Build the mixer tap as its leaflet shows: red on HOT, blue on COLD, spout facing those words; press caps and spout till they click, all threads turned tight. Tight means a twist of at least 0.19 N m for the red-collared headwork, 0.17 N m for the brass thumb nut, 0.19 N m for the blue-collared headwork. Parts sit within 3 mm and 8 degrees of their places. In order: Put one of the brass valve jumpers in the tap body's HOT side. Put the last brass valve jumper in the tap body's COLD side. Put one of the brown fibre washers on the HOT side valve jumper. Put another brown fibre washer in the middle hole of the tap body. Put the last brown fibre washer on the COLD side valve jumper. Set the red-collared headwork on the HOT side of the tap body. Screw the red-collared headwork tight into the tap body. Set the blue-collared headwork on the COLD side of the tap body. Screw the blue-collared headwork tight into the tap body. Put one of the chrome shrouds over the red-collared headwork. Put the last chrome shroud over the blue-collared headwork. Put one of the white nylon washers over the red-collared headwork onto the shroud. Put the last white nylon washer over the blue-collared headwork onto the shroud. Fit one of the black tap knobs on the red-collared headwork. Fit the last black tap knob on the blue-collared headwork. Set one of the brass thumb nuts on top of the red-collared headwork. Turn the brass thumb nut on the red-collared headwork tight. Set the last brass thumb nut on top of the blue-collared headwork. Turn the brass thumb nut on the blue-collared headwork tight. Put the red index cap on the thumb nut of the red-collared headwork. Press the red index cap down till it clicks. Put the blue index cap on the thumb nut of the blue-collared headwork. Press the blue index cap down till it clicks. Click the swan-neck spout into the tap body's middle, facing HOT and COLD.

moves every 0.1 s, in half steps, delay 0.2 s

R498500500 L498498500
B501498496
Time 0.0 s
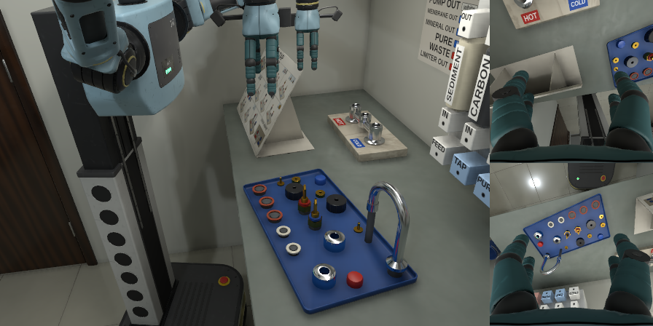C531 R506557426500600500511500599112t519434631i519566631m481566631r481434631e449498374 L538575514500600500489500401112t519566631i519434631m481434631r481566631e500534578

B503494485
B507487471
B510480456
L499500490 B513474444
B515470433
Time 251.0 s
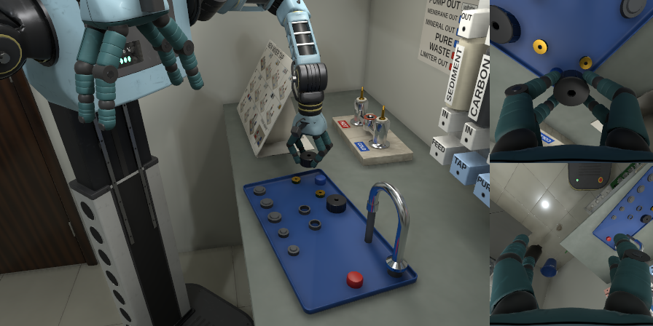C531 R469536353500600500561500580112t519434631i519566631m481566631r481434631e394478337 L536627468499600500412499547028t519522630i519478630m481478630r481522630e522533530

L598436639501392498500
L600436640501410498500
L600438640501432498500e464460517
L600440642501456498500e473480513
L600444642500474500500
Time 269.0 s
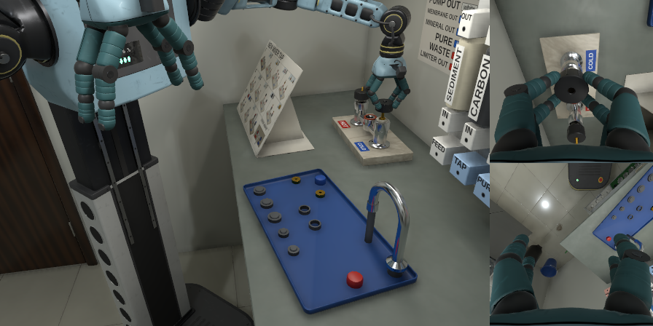C531 R469536353500600500561500580112t519434631i519566631m481566631r481434631e394478337 L592606500500600500400500498028t519523630i519478630m481478630r481522630e524530528

hold
L490500497
L493500496
L495500495
L498500493
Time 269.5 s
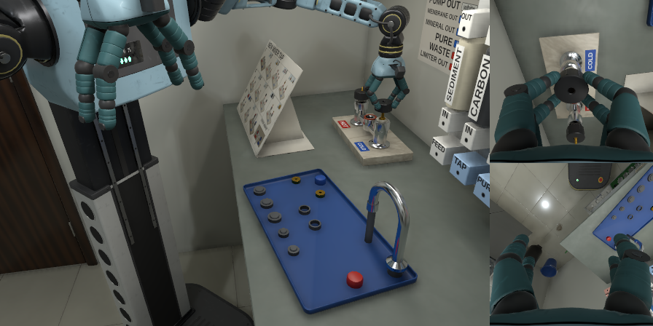C531 R469536353500600500561500580112t519434631i519566631m481566631r481434631e394478337 L592606500500600500400500498028t519523630i519478630m481478630r481522630e524530529

L500500494
L502500494
L501500498
L498500499
hold
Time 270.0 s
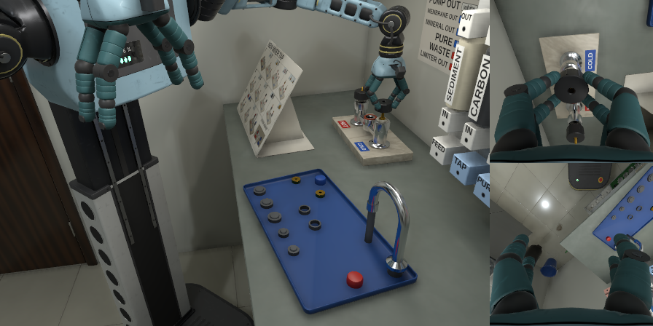C531 R469536353500600500561500580112t519434631i519566631m481566631r481434631e394478337 L592606499500600500400500498028t519523630i519478630m481478630r481522630e524530529

L496504501
hold
L496506499
hold
Lt499492498i501515495m501515495r501485495
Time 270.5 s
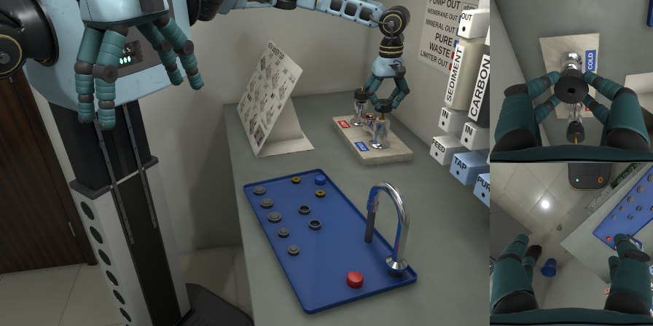C531 R469536353500600500561500580112t519434631i519566631m481566631r481434631e394478337 L592606499500600500400500498028t519523630i519478630m481478630r481522630e524530529

L498506499i501515495m501515495r501485495
Li501515495m501515495r501485495
Li501515495m501515495r501485495
Li501515495m501515495r501485495
Li501515495m501515495r501485495
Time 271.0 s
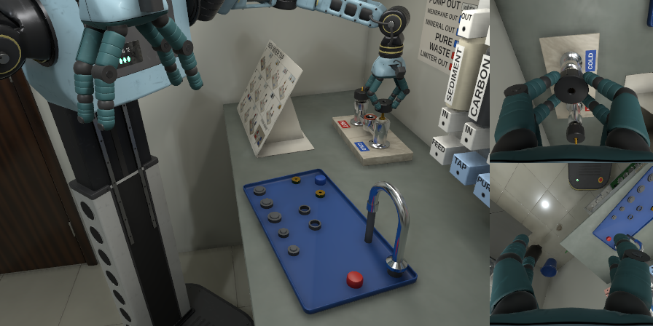C531 R469536353500600500561500580112t519434631i519566631m481566631r481434631e394478337 L592606499500600500400500498029t518523630i519478630m481478630r481522630e524530529

L500502500i501515495m501515495r501485495
L502500499t500491498i501515495m501515495r501485495
L504500501i501515495m501515495r501485495
L501500504i501515495m501515495r501485495
L496500505i501515495m501515495r501485495
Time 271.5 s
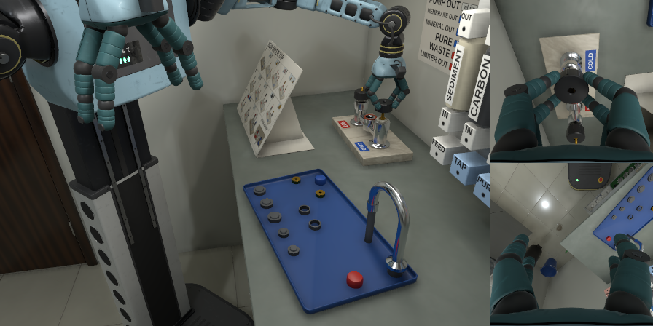C531 R469536353500600500561500580112t519434631i519566631m481566631r481434631e394478337 L592606499500600500400500498029t518523630i519478630m481478630r481522630e524530529

L492500506i501515495m501515495r501485495
L491500504i501515495m501515495r501485495
L489500501i501515495m501515495r501485495
L491498495t500493498i501512496m501512496r501488496
L491498493t500495500i501509498m501509498r501491498
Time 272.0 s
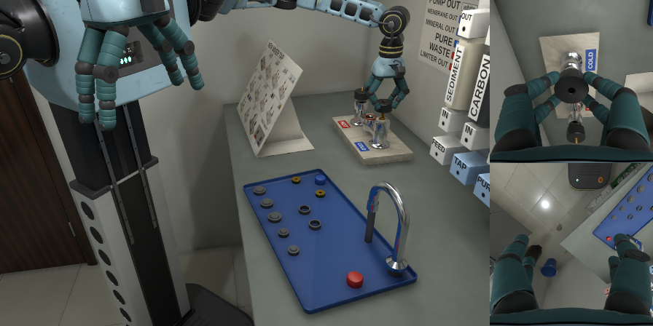C531 R469536353500600500561500580112t519434631i519566631m481566631r481434631e394478337 L592606500500600500400500498029t518523630i519478630m481478630r481522630e524530529

L494498492t500494499i501512497m501512497r501489497
L496498491t500493498i501514496m501514496r501487496
L500498492t500491497i501517494m501516494r501485495
L502498494i501517494m501516494r501485495
L499498496i501517495m501516495r501485496
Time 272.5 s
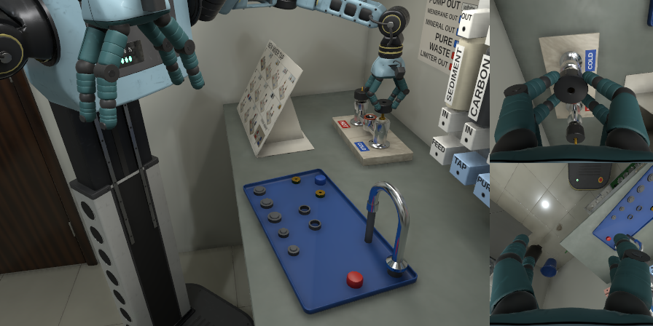C531 R469536353500600500561500580112t519434631i519566631m481566631r481434631e394478337 L592606500500600500400500498029t519522630i519477630m481477630r481522630e524530529

L498498499i501516494m501516495r501485495
L496498499i501516494m501515495r501485495
L496500499i501516494m501515495r501485495
L496502499i501515495m501515495r501485495
Li501515495m501515495r501485495
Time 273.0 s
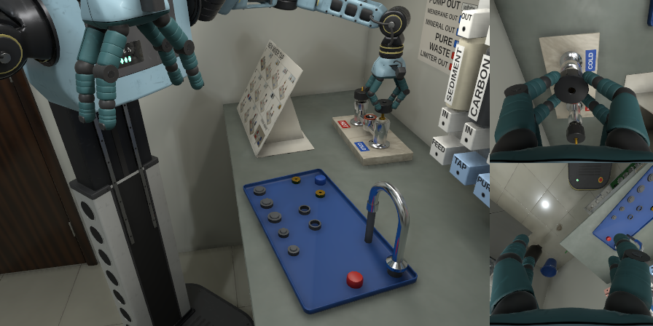C531 R469536353500600500561500580112t519434631i519566631m481566631r481434631e394478337 L592606500500600500400500498028t519522630i519478630m481478630r481522630e524530529

L496502499i501515495m501515495r501485495
Li501515495m501515495r501485495
Li501515495m501515495r501485495
Li502515495m502515495r502485495
Li502515495m502515495r502485495
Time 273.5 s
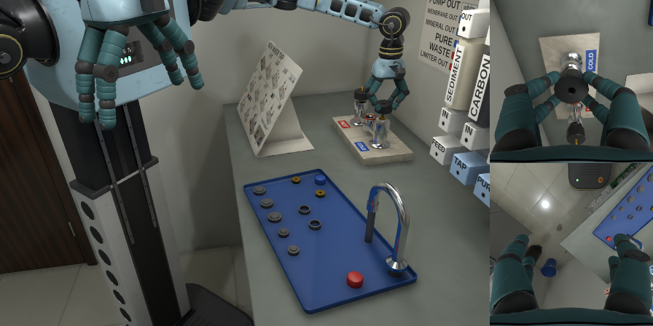C531 R469536353500600500561500580112t519434631i519566631m481566631r481434631e394478337 L592607500500600500400500498028t519522630i519478630m481478630r481522630e524530529

Li502515495m502515495r502485495
L497500497i502515495m502515496r502485495
L497510497i502515495m502515496r502485495
L497520497i502515495m502515495r502485495
L497524497i502515495m502515495r502485495
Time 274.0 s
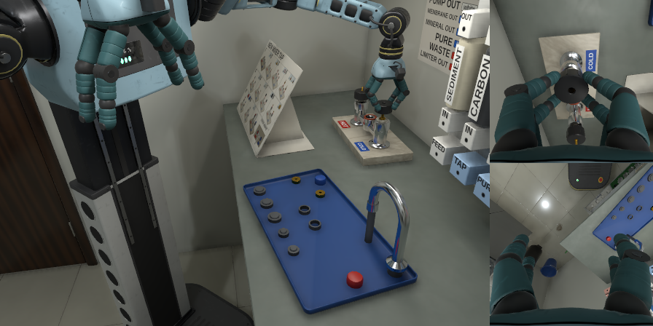C531 R469536353500600500561500580112t519434631i519566631m481566631r481434631e394478337 L592607500500600500400500498028t519522630i519478630m481478630r481522630e524530529

L497522497i502515495m502515495r502485495
L497518497i502516495m502515495r502485495
L497512497i502516495m502515495r502485495
Li502516495m502515495r502485495
Li502516495m502515495r502485495
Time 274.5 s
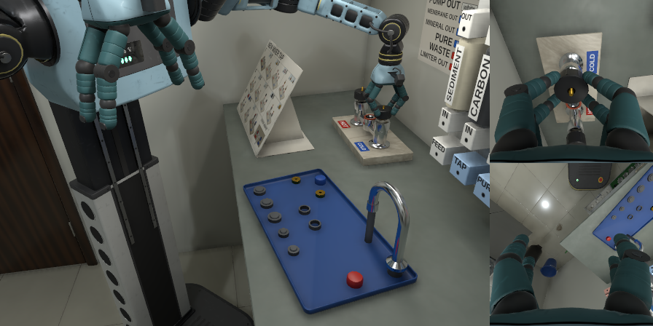C531 R469536353500600500561500580112t519434631i519566631m481566631r481434631e394478337 L592611500500600500400500498028t519522630i519478630m481478630r481522630e525532528

L497500497i502516495m502515495r502485495
L497500497i502516495m502515495r502485495
Li502516495m502515495r502485495
Li502516495m502515495r502485495
Lt499494498i501512496m501512496r501489496
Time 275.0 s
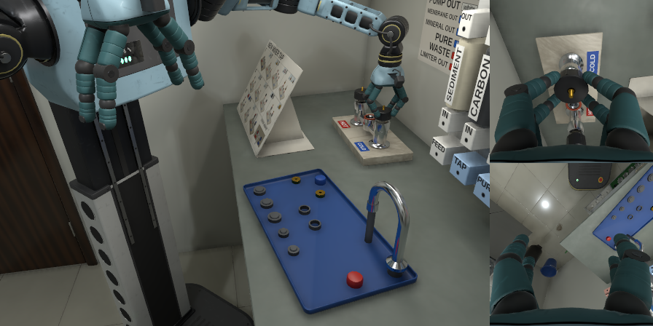C531 R469536353500600500561500580112t519434631i519566631m481566631r481434631e394478337 L592612500500600500400500498028t519522630i519478630m481478630r481522630e525532528

Lt500498499i500504499m500504499r500496499
Lt500501500i500499500m500499500r500501500
Lt500503500i500497500m500497500r500503500
Lt500505500i500495500m500495500r500505500
Lt500508501i500493501m500493501r500508501
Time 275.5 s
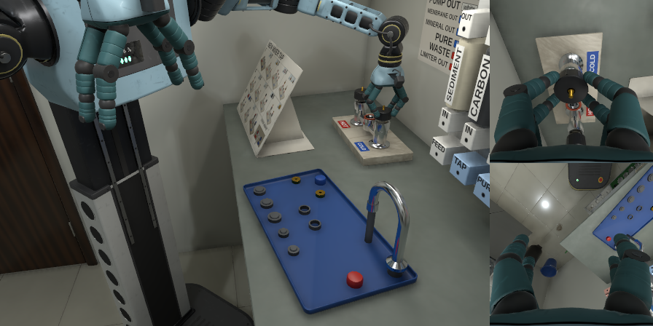C531 R469536353500600500561500580112t519434631i519566631m481566631r481434631e394478337 L592612500500600500400500498031t519524630i519476630m481476630r481523630e525532528

Lt500506501m500493501r500507501
Lm500496501r500504501
L498496501m500499500
L498488501
L498480501
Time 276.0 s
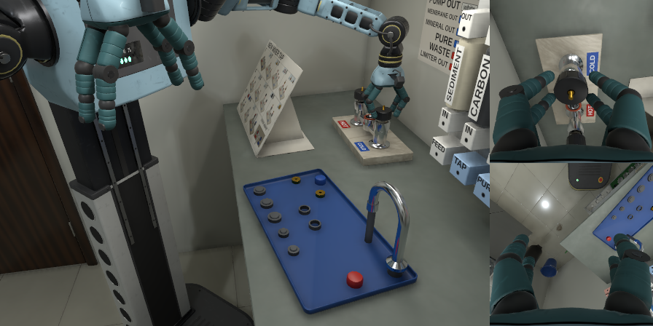C531 R469536353500600500561500580112t519434631i519566631m481566631r481434631e394478337 L592612499500600500400500498046t519531631i519469631m481468631r481531631e525532528

L496472499
L496470499
L496476499
hold
hold
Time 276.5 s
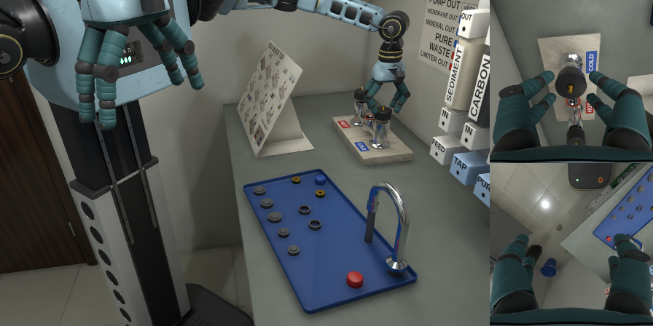C531 R469536353500600500561500580112t519434631i519566631m481566631r481434631e394478337 L592608499500600500400500498046t519531631i519469631m481469631r481531631e524531528

hold
hold
L488474490t500495500i500505500m500505500r500495500
L475452477
L446450448t500495500i500505500r500495500
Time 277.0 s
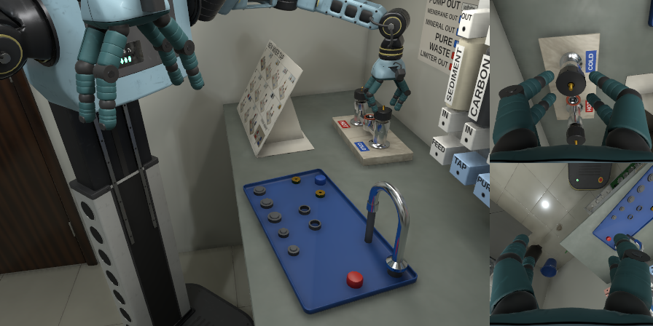C531 R469536353500600500561500580112t519434631i519566631m481566631r481434631e394478337 L592607499500600500400500498046t519531631i519469631m481469631r481531631e524530529

L419468417t500499500i500501500m500501500r500499500
L398498397t500491498i500514497m500514497r500486497
L388524386t500498500i500503500m500503500r500497500
L387546384t500490497i500515495m500514496r500485495
L389558384t500502501i500496501m500496501r500504501
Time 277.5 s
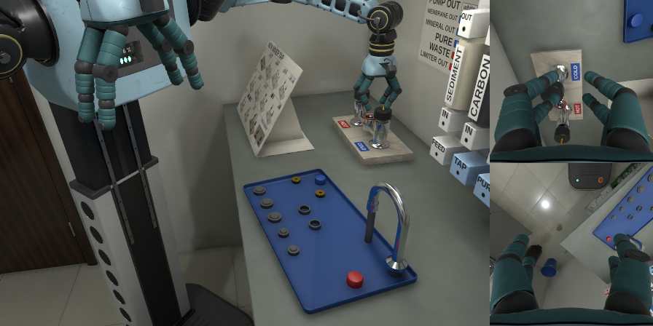C531 R469536353500600500561500580112t519434631i519566631m481566631r481434631e394478337 L580602487500600501400501498028t519523630i519478630m481478630r481522630e522526532

L390568387
L392572389e527552464
L393578392
L394580394t500501500
L401584400
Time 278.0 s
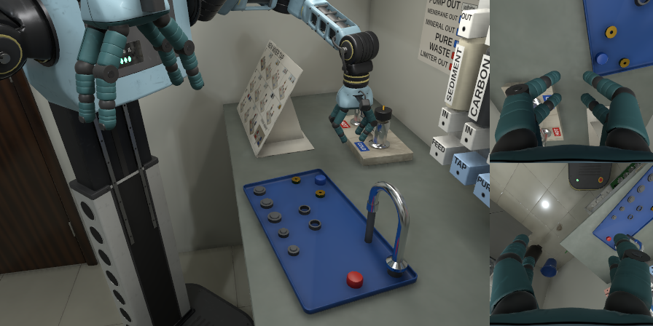C531 R469536353500600500561500580112t519434631i519566631m481566631r481434631e394478337 L559614464500600501400500498030t519523631i519477631m481477631r481523631e524532528

L409584408
L427578426
L445566445
L463544467
hold
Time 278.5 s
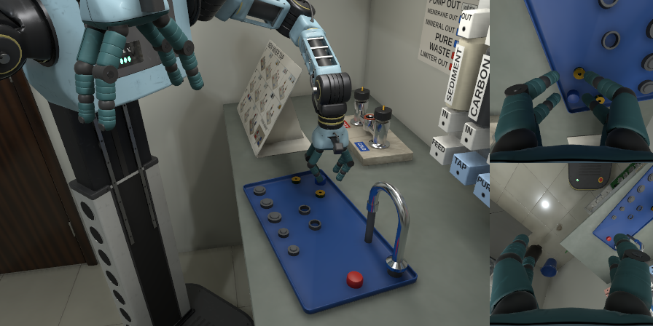C531 R469536353500600500561500580112t519434631i519566631m481566631r481434631e394478337 L542630446500600501400500498031t519524631i519476631m481476631r481524631e529546517

L491508495
hold
hold
hold
hold
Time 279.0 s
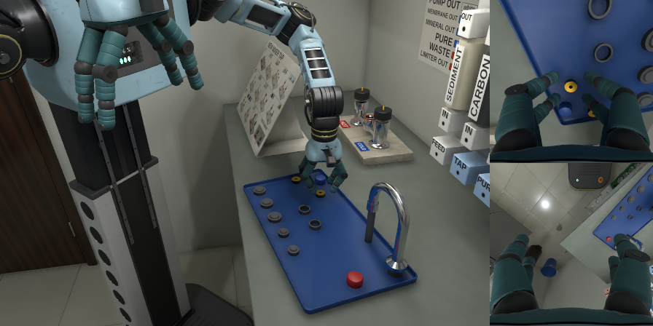C531 R469536353500600500561500580112t519434631i519566631m481566631r481434631e394478337 L539634443500600500400500498031t519524631i519476631m481476631r481524631e529551513

hold
hold
L499500502
hold
hold
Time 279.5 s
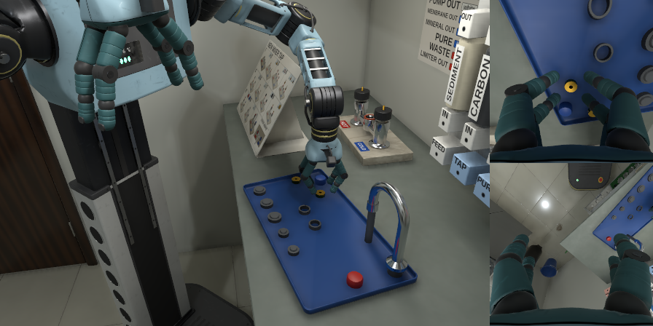C531 R469536353500600500561500580112t519434631i519566631m481566631r481434631e394478337 L539634443500600500400500498031t519524631i519476631m481476631r481524631e529551513

hold
hold
Le510486494
Le518474488
Le525462484
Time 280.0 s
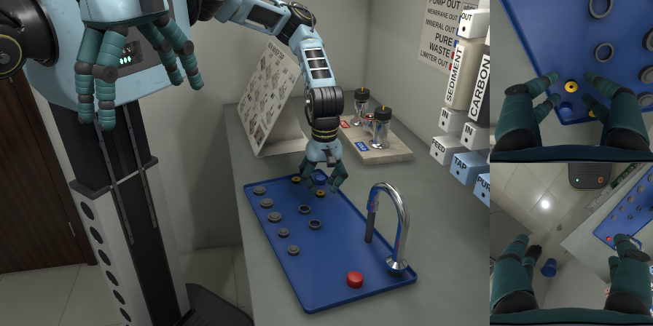C531 R469536353500600500561500580112t519434631i519566631m481566631r481434631e394478337 L539635443500600500400500498031t519524631i519476631m481476631r481524631e529551514

Le526458482
Le526456480
Le524458480
hold
hold
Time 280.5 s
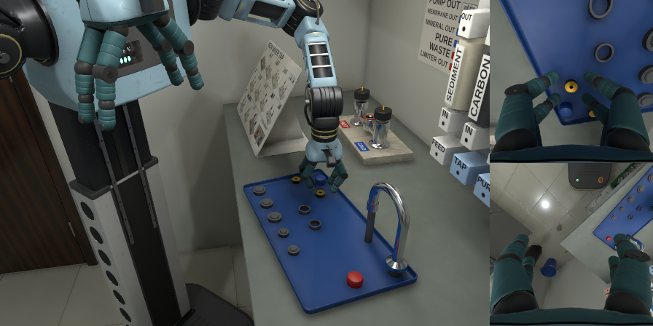C531 R469536353500600500561500580112t519434631i519566631m481566631r481434631e394478337 L539635443500600500400500498031t519524631i519476631m481476631r481524631e533545511

hold
hold
hold
L499516502
L499532502
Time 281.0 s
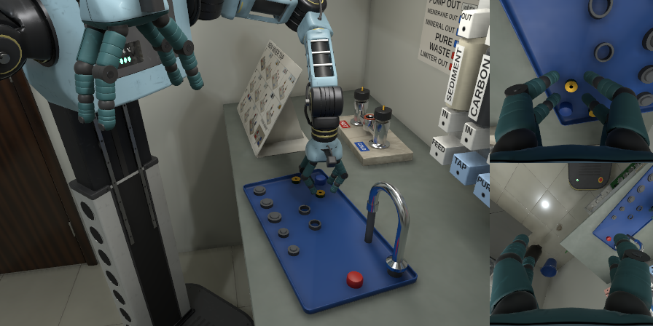C531 R469536353500600500561500580112t519434631i519566631m481566631r481434631e394478337 L539635443500600500400500498031t519524631i519476631m481476631r481524631e535541509

L499542502
L498538501
L498530501
L498522501
L498514501
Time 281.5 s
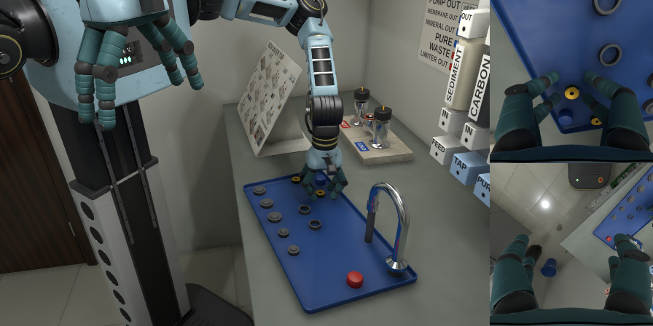C531 R469536353500600500561500580112t519434631i519566631m481566631r481434631e394478337 L539641443500600500400500498031t519524631i519476631m481476631r481524631e535543507

hold
L498502499
hold
hold
hold
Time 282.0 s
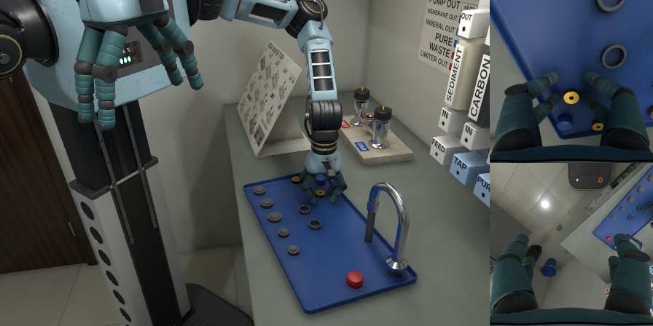C531 R469536353500600500561500580112t519434631i519566631m481566631r481434631e394478337 L539643443500600500400500498031t519524631i519476631m481476631r481524631e535545506

hold
Lt500495500i500505500m500504500r500495500
hold
Lt500495500m500504500r500495500
Lt500495500i500505500m500504500r500495500
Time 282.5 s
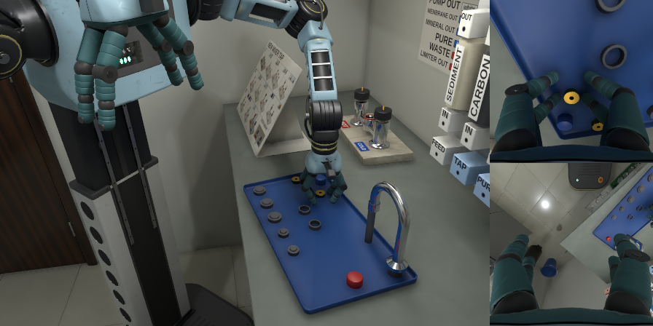C531 R469536353500600500561500580112t519434631i519566631m481566631r481434631e394478337 L539643443500600500400500498028t519522631i519477631m481477631r481522631e535545506

Li500505500m500504500
Li500505500m500501500r500499500
Lt500498499i500505498m500504499r500495498
Lt500495498i500509496m500509497r500490496
L499490504t500493497i500512495m500513495r500486495
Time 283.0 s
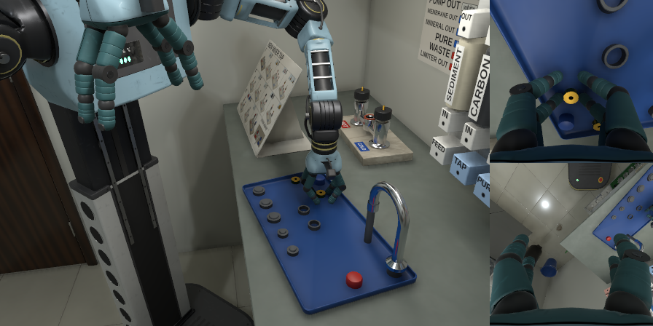C531 R469536353500600500561500580112t519434631i519566631m481566631r481434631e394478337 L539643443500600500400500498018t519516631i519481632m481480631r481519631e535545506

L504470509
L514448531i500505499
L531432567m500512496
L548424603
L562422629
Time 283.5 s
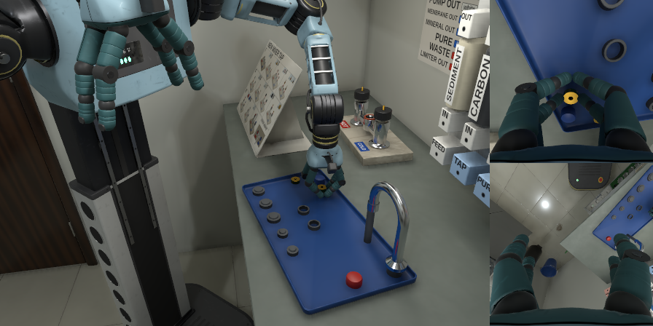C531 R469537352500600500561500580112t519434631i519566631m481566631r481434631e394478337 L540638446500600500400500498000t519509628i519493627m481481630r481517631e535543509

L569424641500488500500
L571428648500468500500t500507503i500491504m500503501r500498501
L569434641501436498500m500504501
L560442627502402499500
L550452605502376501500m500506499r500496499
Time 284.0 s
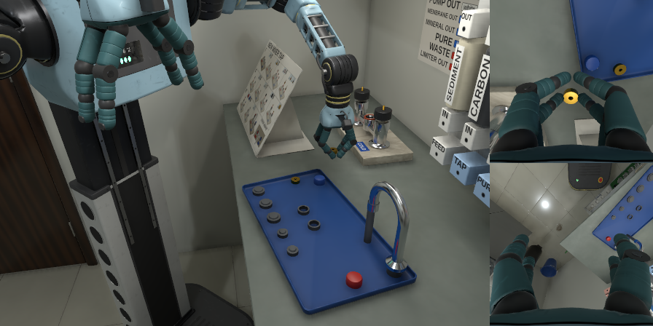C531 R469536353500600500561500580112t519434631i519566631m481566631r481434631e394478337 L553624471500600499401500489006t519512630i519490629m481481631r481518631e525531528

L542460588502362501500i500499500r500495499
L535466576502356501500m500506498r500494498
Re502498501 L531472569502354501500m500507498e474492520
L529474562501354498500r500493498
L527476559501354498500m500508498
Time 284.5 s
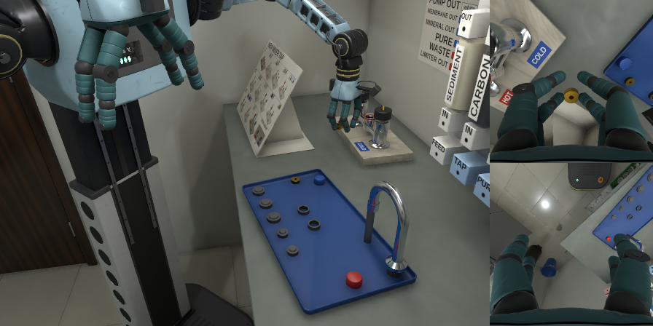C531 R469536353500600500561500580112t519434631i519566631m481566631r481434631e394478337 L563615490500600500442500419015t519516631i519485631m481482632r481519632e515524537

L524476554500354500500r500492497
L524478554502354501500m500509497
L523478550502354501500r500491497
L522480550502352501500r500491497
L522480548500352500500m500510496r500490497e492502508
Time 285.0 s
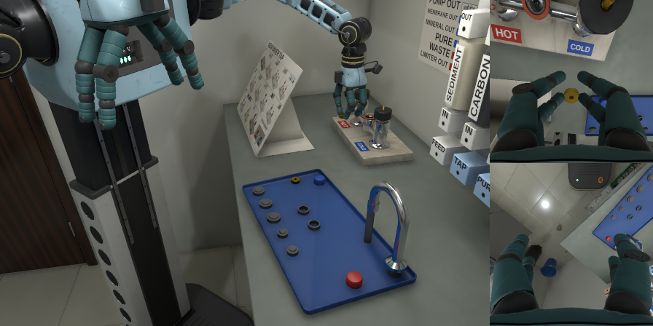C531 R469536353500600500561500580112t519434631i519566631m481566631r481434631e394478337 L568611502500600500536500407015t519516631i519485631m481482632r481518632e511522540

L520482547500352500500
L521482545501354498500r500489496
L519482545502354501500m500511496
L521482545502354501500r500488496
L519482543502352501500
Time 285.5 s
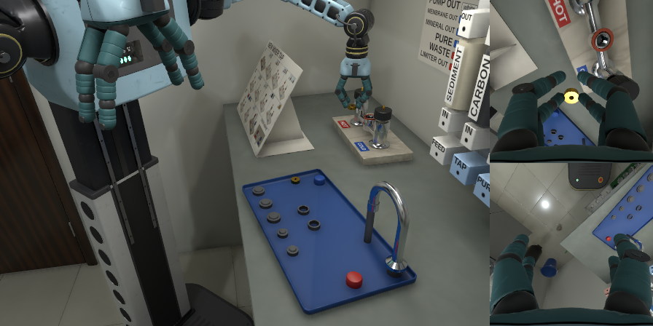C531 R469536353500600500561500580112t519434631i519566631m481566631r481434631e394478337 L573608511500600499598500480015t519516631i519485631m481482632r481518632e509522541

L519484543502352501500m500512496r500487496
L517484542500352500500r500487495e502502501
L519484543500354500500m500513495e500504500
L517484542501354498500r500486495e499508502
L519486543502354501500
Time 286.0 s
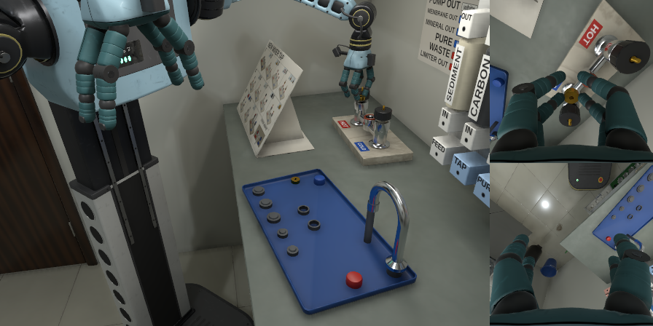C531 R469536353500600500561500580112t519434631i519566631m481566631r481434631e394478337 L577605520499600499570501571015t519516631i519485631m481482632r481518632e509521541

L517486542502352501500m500514495r500486495
L517488542500352500500r500485495
L519488543500352500500
L521490545501360498500m500515494r500484494
L522496548501372498500
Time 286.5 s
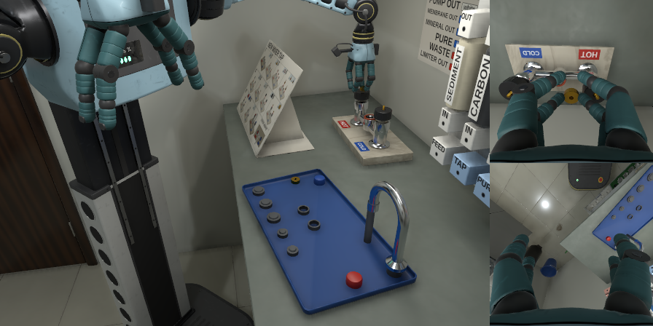C531 R469536353500600500561500580112t519434631i519566631m481566631r481434631e394478337 L581602528499600499478500598015t519516631i519485631m481482632r481518632e510522541

L519500545502398499500m500516494
L512502530500434500500r500483494
L506500516
Lm500517493
Lr500482493
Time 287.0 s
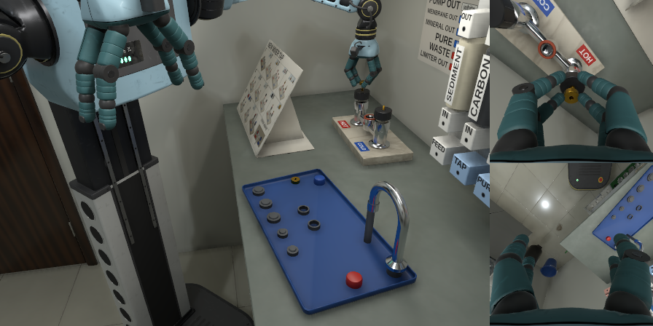C531 R469536353500600500561500580112t519434631i519566631m481566631r481434631e394478337 L585602536500600499419500558015t519516631i519485631m481483632r481518632e512522539

hold
Lm500518493r500481493
hold
Lr500481492
L496498499r500480492
Lm500519493
hold
L496496499m500520492
Lr500479491
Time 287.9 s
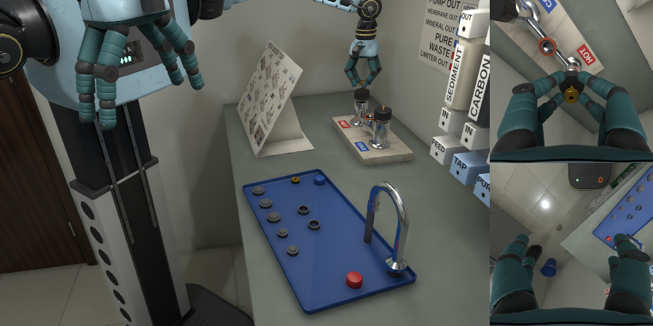C531 R469536353500600500561500580112t519434631i519566631m481566631r481434631e394478337 L585602537500600499417500556015t519516631i519485631m481483632r481517632e513523539

hold
L496498499
Lm500521491r500478491
L498508501502500499500
L498516501m500522491r500478490
L498522501
L498520501
L498516499m500523490r500477490
